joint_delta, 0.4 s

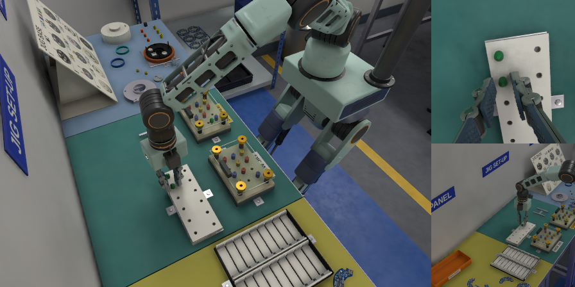R joints -26 54 -30 82 31 53 73, 607 74 45, 0 0 -100, -100 -8 0, 25. Torso joints 353. Base. Camera 724 527 756, -32 -56 -77, -87 49 0

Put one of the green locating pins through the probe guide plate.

R502505503500502494499475 B500500500
